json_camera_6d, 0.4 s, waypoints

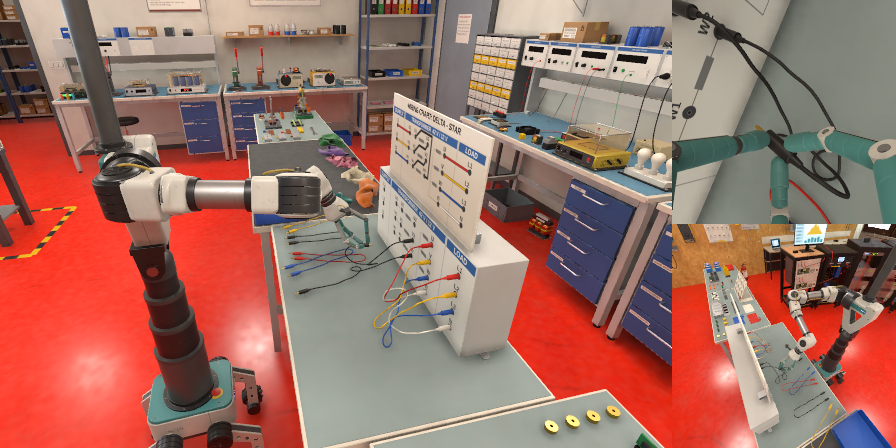R 90 70 1321, 55 71 45, -83 53 19, 15, tips 0 -21 199, 10 1 196, -10 1 196. Base. Camera 1619, -1 -88 -48
{"arm": {"position": [0.090, 0.070, 1.321], "rotation": [0.105, 0.473, -0.875, -0.828, 0.528, 0.186], "gripper": 0.015, "thumb": [0.000, -0.021, 0.199], "index": [0.010, 0.001, 0.196], "middle": [-0.010, 0.001, 0.196]}, "base": [0.000, 0.000, 0.000]}

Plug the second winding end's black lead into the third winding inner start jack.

{"arm": {"position": [0.153, 0.058, 1.365], "rotation": [0.202, 0.468, -0.860, -0.774, 0.614, 0.152], "gripper": 0.011, "thumb": [0.000, -0.020, 0.199], "index": [-0.007, -0.001, 0.190], "middle": [0.007, 0.000, 0.190]}, "base": [0.000, 0.000, 0.000]}
